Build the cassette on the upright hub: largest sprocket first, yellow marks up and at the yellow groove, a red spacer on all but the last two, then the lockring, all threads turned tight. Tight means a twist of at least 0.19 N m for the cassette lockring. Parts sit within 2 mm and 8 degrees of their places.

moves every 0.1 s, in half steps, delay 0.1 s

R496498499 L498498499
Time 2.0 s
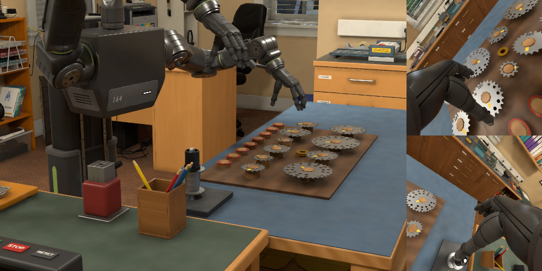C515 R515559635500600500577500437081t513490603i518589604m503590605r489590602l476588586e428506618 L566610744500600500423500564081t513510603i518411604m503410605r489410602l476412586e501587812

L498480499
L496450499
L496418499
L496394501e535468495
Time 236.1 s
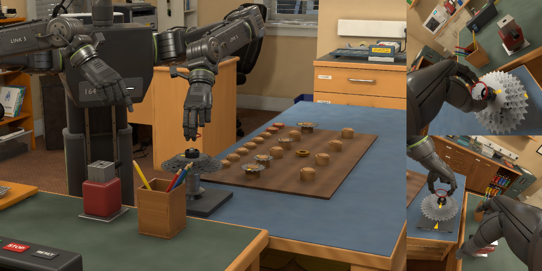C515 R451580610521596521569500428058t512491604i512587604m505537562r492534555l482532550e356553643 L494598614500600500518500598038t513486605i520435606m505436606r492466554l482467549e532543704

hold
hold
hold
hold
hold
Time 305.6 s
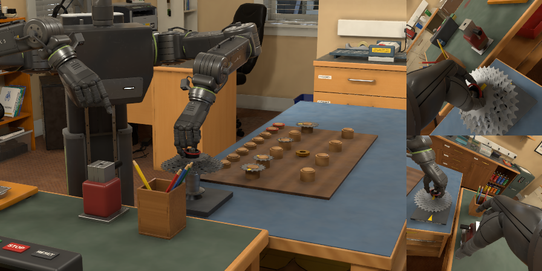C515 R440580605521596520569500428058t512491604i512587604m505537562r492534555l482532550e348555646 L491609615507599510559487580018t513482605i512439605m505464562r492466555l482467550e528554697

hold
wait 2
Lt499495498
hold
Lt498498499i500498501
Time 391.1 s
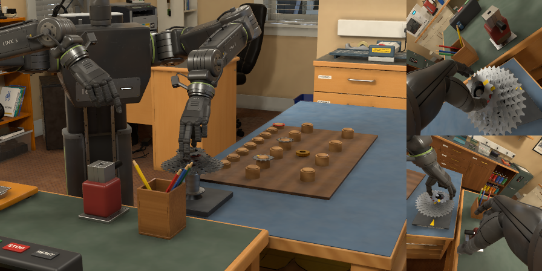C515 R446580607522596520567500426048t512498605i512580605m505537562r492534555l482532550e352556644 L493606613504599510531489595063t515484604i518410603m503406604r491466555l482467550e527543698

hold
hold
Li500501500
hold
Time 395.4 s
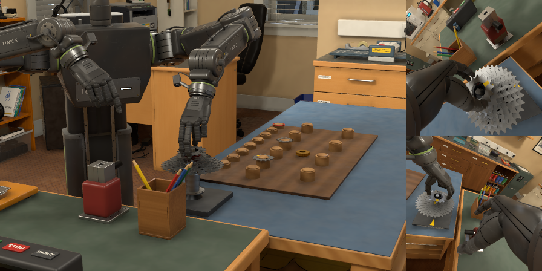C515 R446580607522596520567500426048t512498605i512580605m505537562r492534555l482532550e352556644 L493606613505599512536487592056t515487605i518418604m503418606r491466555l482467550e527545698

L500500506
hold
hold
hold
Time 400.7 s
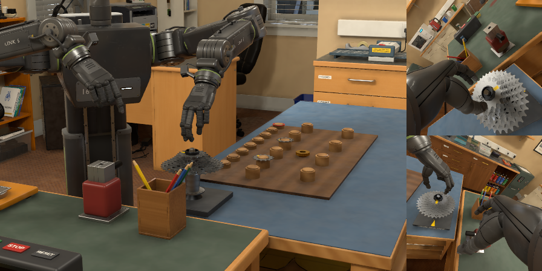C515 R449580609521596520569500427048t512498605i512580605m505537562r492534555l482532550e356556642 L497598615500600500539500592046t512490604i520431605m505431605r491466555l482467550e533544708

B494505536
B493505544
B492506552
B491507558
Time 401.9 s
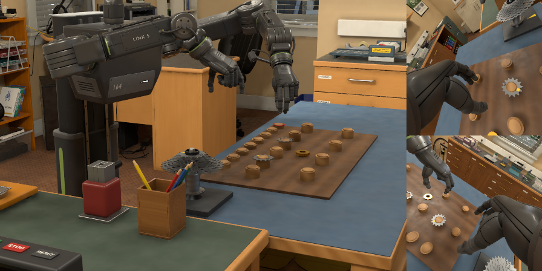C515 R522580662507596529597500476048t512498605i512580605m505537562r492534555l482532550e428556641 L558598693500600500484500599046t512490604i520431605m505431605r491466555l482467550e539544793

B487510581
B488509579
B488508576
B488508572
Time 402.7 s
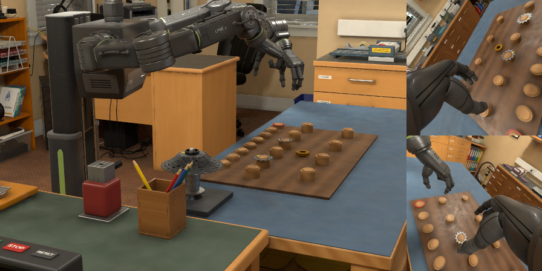C515 R551580724495596529598500518048t512498605i512580605m505537562r492534555l482532550e471556663 L571598767500600500444500583046t512490604i520431605m505431605r491466555l482467550e515544847

B493505543
B494504535
B496503527
B497502519
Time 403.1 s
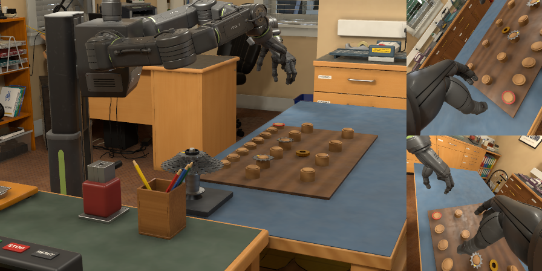C515 R554580746491596528595500531048t512498605i512580605m505537562r492534555l482532550e483556675 L569598791500600500434500575046t512490604i520431605m505431605r491466555l482467550e502544862

B499501511
hold
hold
hold
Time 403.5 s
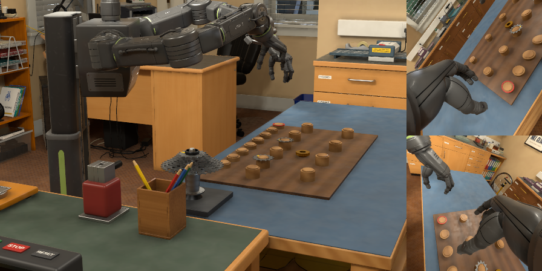C515 R555580752490596528594500535048t512498605i512580605m505537562r492534555l482532550e487556678 L567598798500600500431500572046t512490604i520431605m505431605r491466555l482467550e498544866

hold
hold
hold
hold
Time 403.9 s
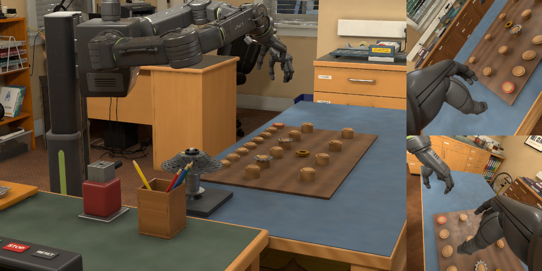C515 R555580751490596528594500535048t512498605i512580605m505537562r492534555l482532550e487556678 L567598798500600500431500572046t512490604i520431605m505431605r491466555l482467550e498544866

R497500481 L497522489500494500500t500504500i500497500m500497500
R496498462 L496546478500488500500
R496498437 L493572465500482500500
R497498420 L493586457500480500500
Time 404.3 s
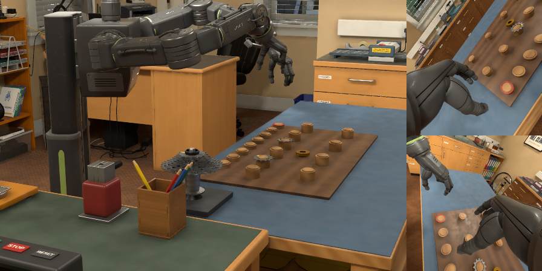C515 R555580748490596528594500535048t512498605i512580605m505537562r492534555l482532550e485556677 L567603796500600500428500570051t512493604i520429605m505429605r491466555l482467550e499544865

R496500410 L492594452500478500500e525512447
R494500407 L492596454498478499500e527522445
R495500412 L493588459499480498500e525534455
R495498420 L492578467499484498500
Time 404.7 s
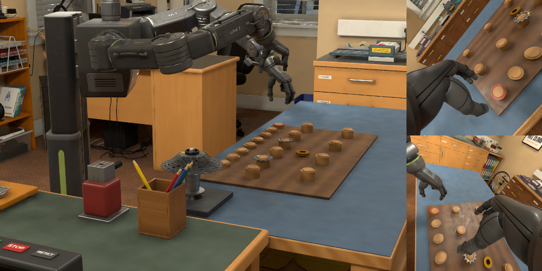C515 R555580732490596528594500535048t512498605i512580605m505537562r492534555l482532550e478559669 L567619788499600500420499559053t512493604i520428605m505428605r491466555l482467550e504548856

R496498432 L494566476501488498500
R496498445 L495552486500492500500
R497498464 L498534493
hold
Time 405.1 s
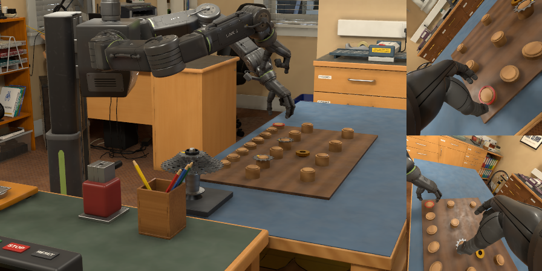C515 R554580723490595528594500535048t512498605i512580605m505537562r492534555l482532550e475560666 L566628784500600500417500555052t512493604i520428605m505428605r491466555l482467550e506552853

R497498495
hold
hold
hold
L496514501
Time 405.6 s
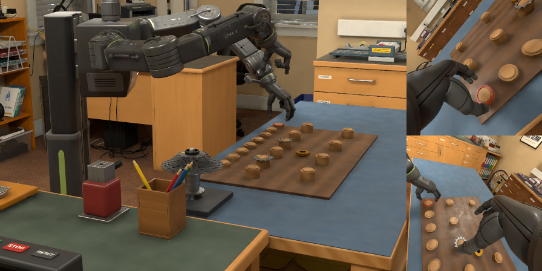C515 R554580722490596528594500535048t512498605i512580605m505537562r492534555l482532550e474560666 L566629784500600500416500555052t512493604i520428605m505428605r491466555l482467550e506553852

L496526501
L495532503
L497530503499498498500
hold
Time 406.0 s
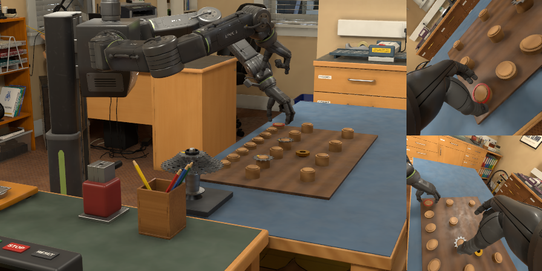C515 R554580722490596528594500535048t512498605i512580605m505537562r492534555l482532550e474560666 L566634784500600500416500555053t512493604i520428605m505428605r491466555l482467550e507556852

L498510501
hold
hold
hold
Lt500494500i500505500m500505500
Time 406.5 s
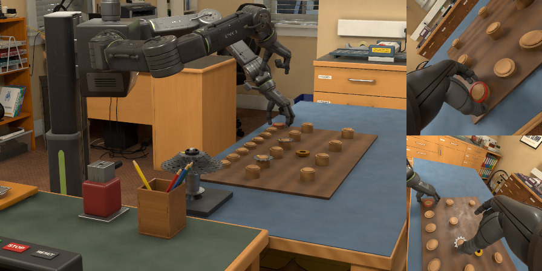C515 R554580722490596528594500535048t512498605i512580605m505537562r492534555l482532550e474560666 L566635784500600500416501554052t512493604i520428605m505428605r491466555l482467550e507557852

Li500510500
Li500505500m500505500
Lt500495500i500505500m500505500
Lm500505500
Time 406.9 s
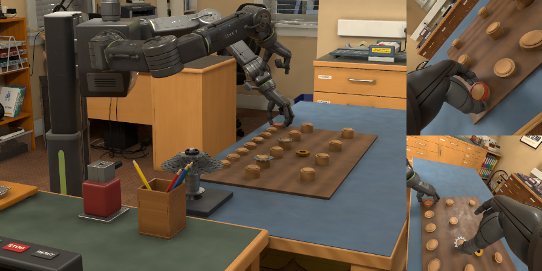C515 R554580722490596528594500535048t512498605i512580605m505537562r492534555l482532550e474560666 L566635784500600500416501554040t512487604i520435606m505434605r491466555l482467550e507557852

Lt500496500
Lt501500500i500501500m500499500
Lr500500499
hold
Lt500498500i500502500m500501500l501500499
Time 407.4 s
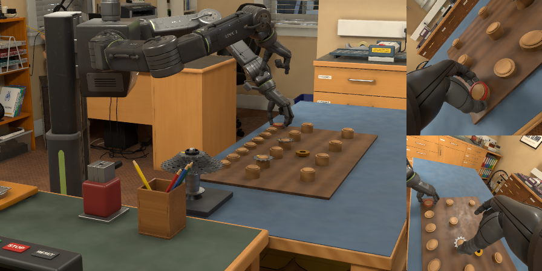C515 R554580722490596528594500535048t512498605i512580605m505537562r492534555l482532550e474560666 L566635784500600500416501554039t513487605i520436606m505435605r491466555l482467549e507557852

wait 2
L498496501
L498490501
L498480501
L496468499
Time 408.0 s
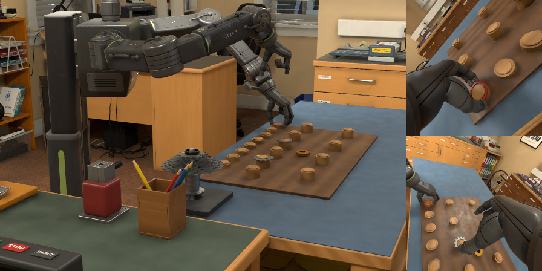C515 R554580722490596528594500535048t512498605i512580605m505537562r492534555l482532550e474560666 L566635784500600500416501554038t513487605i520437606m505436606r492466554l482467549e507556852

L497452487e499472489
L499438475
L499422456500498500500
L501410444500496500500
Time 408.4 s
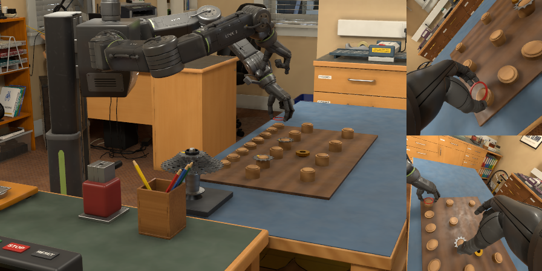C515 R554580722490596528594500535048t512498605i512580605m505537562r492534555l482532550e474560666 L566627782500600500416501554038t513487605i520437606m505436606r492466554l482467549e506551850

L501400434500494500500
L500398432e501458444
L499402434500496500500e498460446
L500410440500496500500e498468448
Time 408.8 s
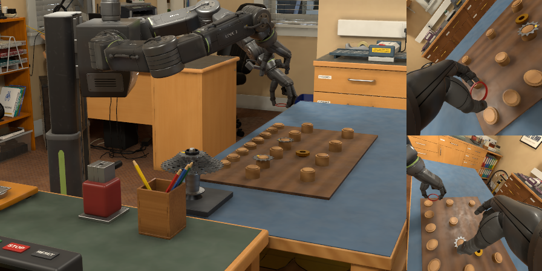C515 R554580722490596528594500535048t512498605i512580605m505537562r492534555l482532550e474560666 L567612772500600500414500552038t513487605i520437606m505436606r492466554l482467549e506544843

L499424450500496500500e496474453
L499438458
L497458474
L497476487
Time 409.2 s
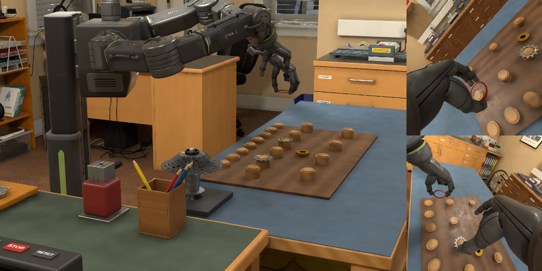C515 R554580721490596528594500535048t512498605i512580605m505537562r492534555l482532550e474560666 L567600763500600500413500550038t513487605i520437606m505436606r492466554l482467549e505540837

hold
hold
hold
hold
hold
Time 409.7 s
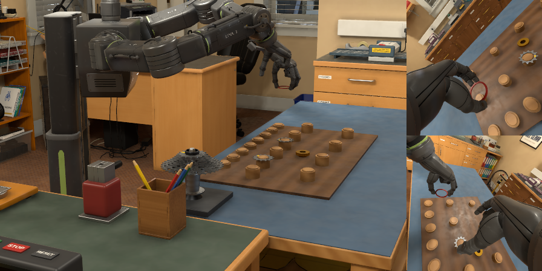C515 R554580721490596528594500535048t512498605i512580605m505537562r492534555l482532550e474560666 L567598762500600500413500550038t513487605i520437606m505436606r492466554l482467549e505540836

hold
L498500506
hold
hold
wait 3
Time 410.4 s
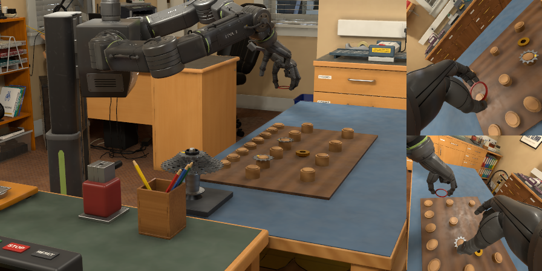C515 R554580722490596528594500535048t512498605i512580605m505537562r492534555l482532550e474560666 L567598762500600500413500550038t513487605i520437606m505436606r492466554l482467549e505540836

B501499495
B502498486
L498498499 B504496476
B506495467
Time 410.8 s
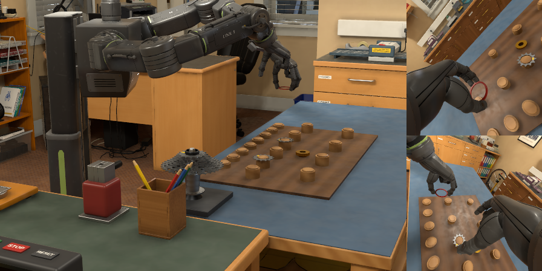C515 R553580717491596528595500532048t512498605i512580605m505537562r492534555l482532550e472560664 L567598758500600500415500552038t513487605i520437606m505436606r492466554l482467549e507540834

B507493458
B508491449
B509490441
B510490435
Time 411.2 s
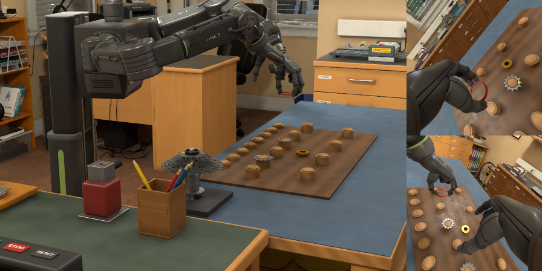C515 R546580695494596529598500519048t512498605i512580605m505537562r492534555l482532550e460560655 L566598733500600500423500564038t513487605i520437606m505436606r492466554l482467549e515540819

B511489430
B512487426
B513487423
B513487420
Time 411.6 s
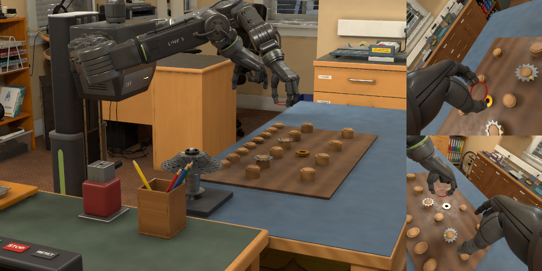C515 R526580658502596529600500494048t512498605i512580605m505537562r492534555l482532550e430560639 L555598690500600500441500581038t513487605i520437606m505436606r492466554l482467549e527540783

B513486419
B512486421
B512487423
B512488426
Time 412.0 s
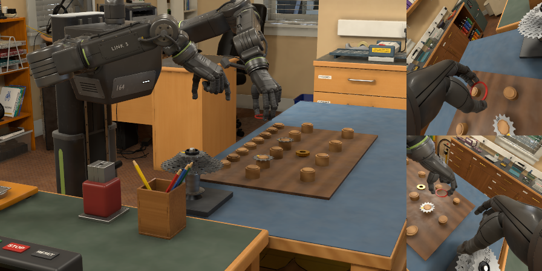C515 R498580628509595528595500470048t512498605i512580605m505537562r492534555l482532550e400560633 L533598652500600500462500593038t513487605i520437606m505436606r492466554l482467549e529540749

B511488430
B510489436
B509491443
B508492450
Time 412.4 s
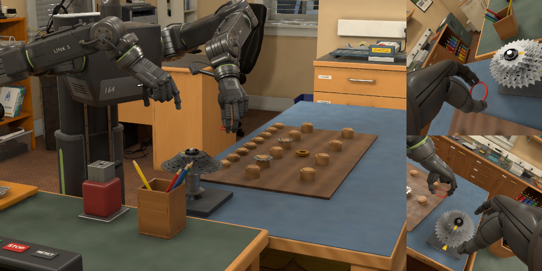C515 R473580611514595526589500454048t512498605i512580605m505537562r492534555l482532550e381560633 L512598628500600500479500598038t513487605i520437606m505436606r492466554l482467549e526540727

B507493458
B505495467
B504496477
B502498487
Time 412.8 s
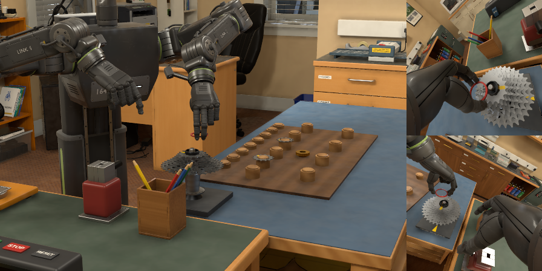C515 R455580602517595524582500443048t512498605i512580605m505537562r492534555l482532550e365560635 L496598615500600500491500600038t513487605i520437606m505436606r492466554l482467549e521540710

hold
hold
hold
hold
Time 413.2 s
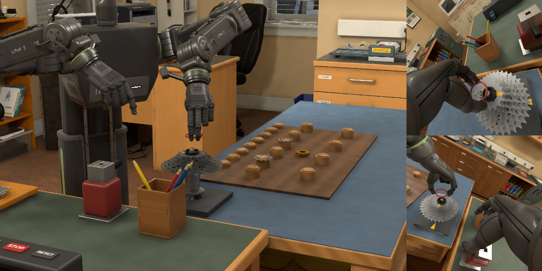C515 R453580602517596524582500442048t512498605i512580605m505537562r492534555l482532550e362560636 L495598614500600500492500600038t513487605i520437606m505436606r492466554l482467549e520540707

hold
L496514499
L492526498
L492536498
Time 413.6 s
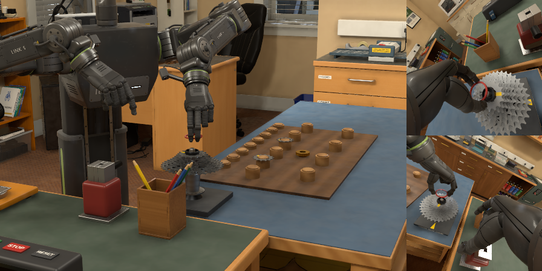C515 R453580601517596524582500442048t512498605i512580605m505537562r492534555l482532550e362560636 L494600613500600500492500600038t513487605i520437606m505436606r492466554l482467549e520541706

L494536500
L498526501
hold
hold
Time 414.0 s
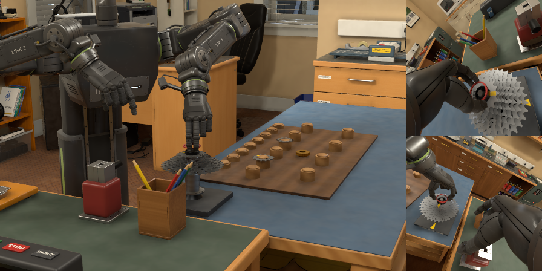C515 R453580601517596524582500442048t512498605i512580605m505537562r492534555l482532550e362560636 L493605613500600500492500600038t513487605i520437606m505436606r492466554l482467549e519543705

hold
hold
L499500504
L499502504
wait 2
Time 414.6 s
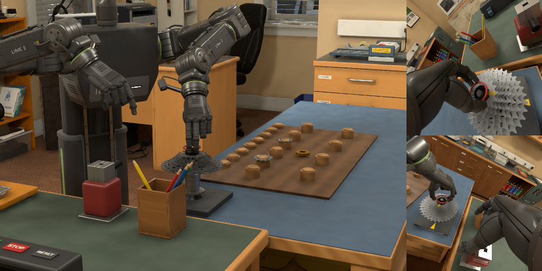C515 R453580601517596524582500442048t512498605i512580605m505537562r492534555l482532550e362560636 L493605613500600500492500600038t513487605i520437606m505436606r492466554l482467549e519543705

hold
L501500504
L503502505
L503506505
L501508504
L501508504
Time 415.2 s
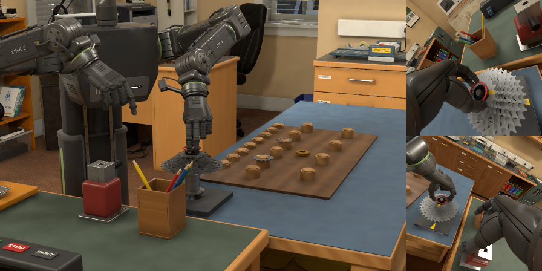C515 R453580601517596524582500442048t512498605i512580605m505537562r492534555l482532550e362560636 L493606613500600500492500600038t513487605i520437606m505436606r492466554l482467549e520544705

hold
hold
hold
hold
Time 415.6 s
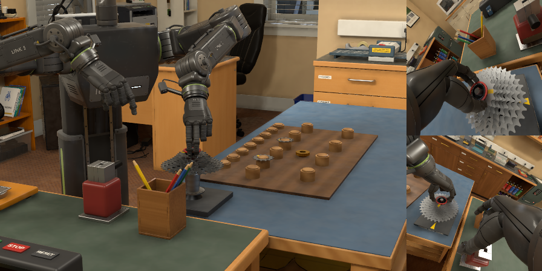C515 R453580601517596524582500442048t512498605i512580605m505537562r492534555l482532550e362560636 L493607613500600500492500600038t513487605i520437606m505436606r492466554l482467549e520544705

hold
L499500502
L499502502
L499504502
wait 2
Li500501500
Lt500499500
L501500504t500501500i500499500m500499500
L501498504500498500500t500502500i500498500m500498500
